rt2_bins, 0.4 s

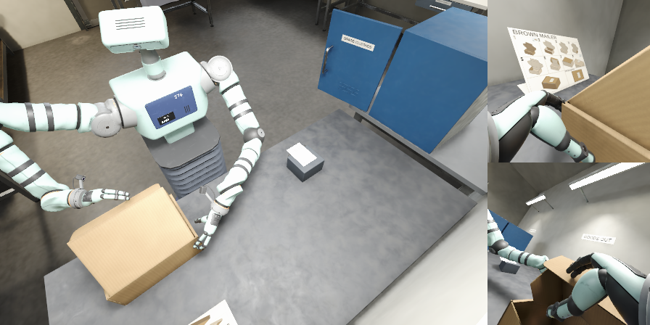R 296 -303 237, 23 72 -65, 61 42 67, 60, tips 13 3 105, 18 76 105, 4 77 106. L 487 -154 99, -34 -67 -67, -89 45 0, 80, tips 12 7 104, 18 -86 105, 3 -86 105. Base. Camera 884 -138 925, -54 28 -79, 54 84 -7

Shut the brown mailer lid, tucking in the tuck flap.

0 126 128 112 128 128 128 67 128 128 128 128 128 128 128 128 128 128 128 128 128 128 128 2 128 128 128 128 128 128 128 128 128 128 128 128
